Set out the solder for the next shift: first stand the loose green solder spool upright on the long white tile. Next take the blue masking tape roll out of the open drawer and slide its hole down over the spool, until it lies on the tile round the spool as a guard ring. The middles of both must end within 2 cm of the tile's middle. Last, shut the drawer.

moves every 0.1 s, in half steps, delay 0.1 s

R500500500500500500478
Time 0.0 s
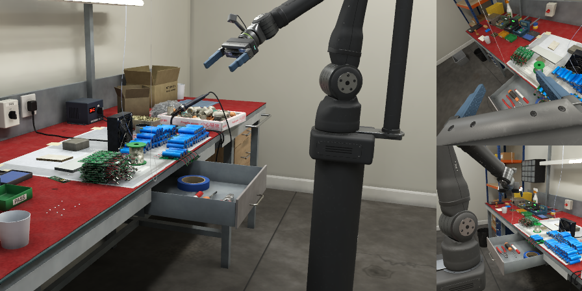C514 R498542647434553446437500578110

R494506500500502500500
R485516500501506498500
R469534501505512494500
R452552501506518492500
R435570500507524490500
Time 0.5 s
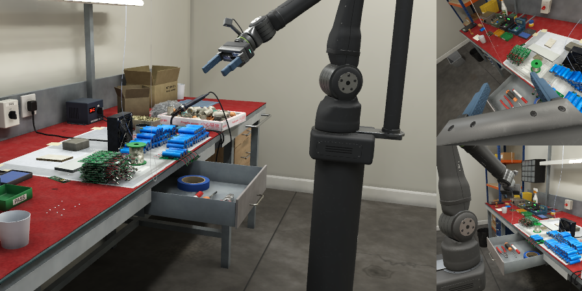C514 R492549647432557453444500583088

R425578501509528487500
R420584502510532485500
R418582503510532483500
R415576502508532483500
R409574503506532484500
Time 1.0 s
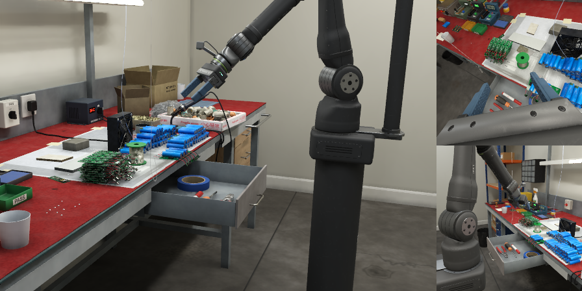C514 R470571647431569478468500595088

R411570503505530482500
R409570503505528480500
R413568500502524479500
R425560501501518483500
R442546502499514490500
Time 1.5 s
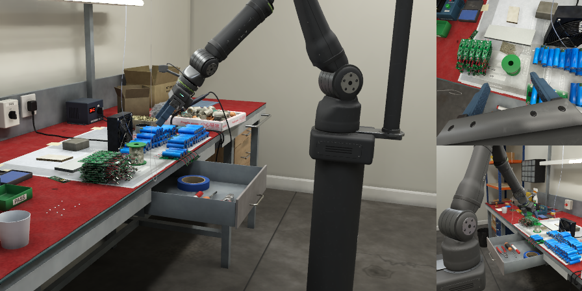C514 R448589648441581495491500600088

R463534500
R482516501500502500500
hold
hold
R500500500
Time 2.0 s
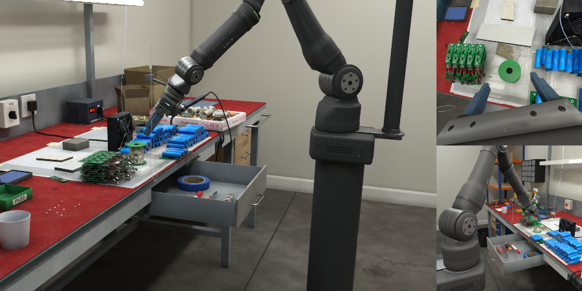C514 R443593648443582497494500600088

R496506499
R489516499
R479532500
R471542500
R465548500
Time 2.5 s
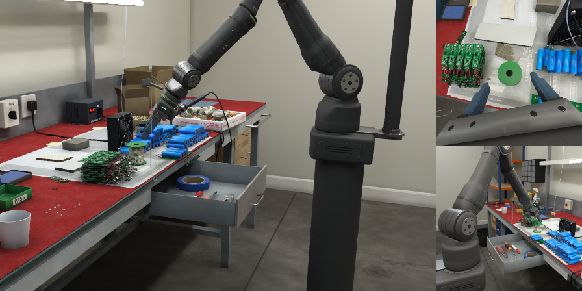C514 R438601648443582497494500600088

R466548499
R470542498
R474534497
R481526499
R487520499
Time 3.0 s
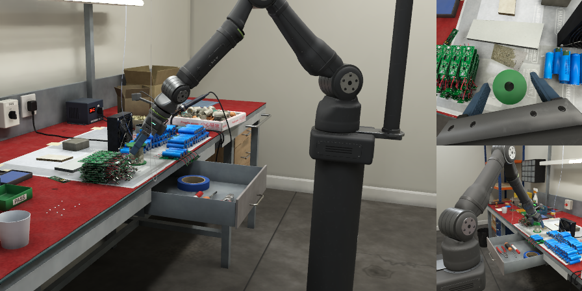C514 R431610647443582497494500600088

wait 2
R500498500
R500500500500500500460
R500500500500500500460
R500500500500500500460
hold
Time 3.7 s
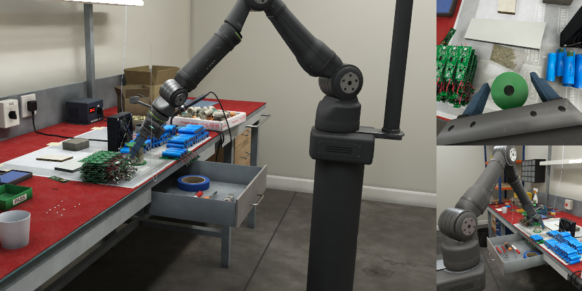C514 R431611647442582497494500600088

R500500500500500500460
R500500500500500500460
R500500500500500500490
R500500500500500500490
R500500500500500500490
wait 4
R500488500
R498474501
R494454500500502500500
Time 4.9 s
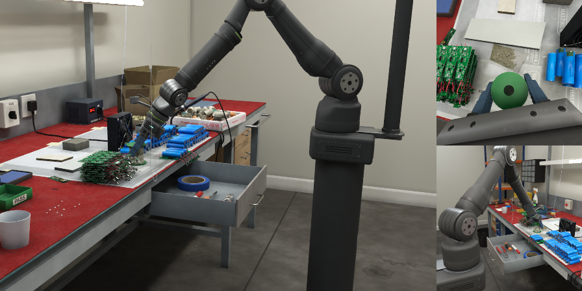C514 R431610647443582497494500600063

R487442499500504500500
R475452501500508500500
R457470502500514500500
R432484503500522500500
R414484504500528500500
